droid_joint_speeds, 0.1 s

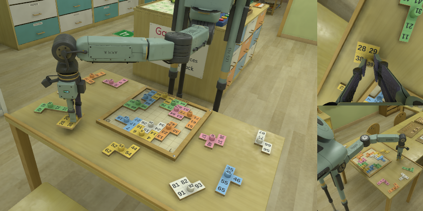R joints -3 97 92 59 84 92 12, 812 -300 60, 0 0 -100, -93 -36 0, 19. Torso joints 550. Base. Camera 1390 179 603, -79 -24 -56, -34 94 8

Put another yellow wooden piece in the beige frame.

[-0.55, 0.08, -0.03, 0.98, -0.08, -0.07, -1.49, 0.89, 0.000, 0.000, 0.000, 0.00]
